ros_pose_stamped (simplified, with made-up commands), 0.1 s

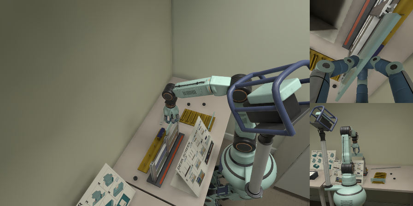R 395 -35 287, -2 0 -100, 98 -18 -2, 3, tips 0 -12 146, 6 6 144, -6 5 144. Base. Camera 213 721 1266, 24 -65 -72, -96 -27 -8
pose: {position: {x: 0.3950, y: -0.0354, z: 0.2873}, orientation: {x: -0.768, y: -0.641, z: 0.005, w: 0.006}}
gripper: {position: 0.0029}
thumb: {thumb_x: 0.0000, thumb_y: -0.0121, thumb_z: 0.1459}
index: {index_x: 0.0060, index_y: 0.0056, index_z: 0.1438}
middle: {middle_x: -0.0060, middle_y: 0.0055, middle_z: 0.1437}
base: {forward: 0.0000, left: 0.0000, turn_left: 0.000}

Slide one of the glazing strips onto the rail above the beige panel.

pose: {position: {x: 0.3951, y: -0.0354, z: 0.2823}, orientation: {x: -0.768, y: -0.641, z: 0.002, w: 0.007}}
gripper: {position: 0.0000}
thumb: {thumb_x: 0.0000, thumb_y: 0.0031, thumb_z: 0.1378}
index: {index_x: -0.0076, index_y: -0.0044, index_z: 0.1340}
middle: {middle_x: 0.0069, middle_y: -0.0044, middle_z: 0.1339}
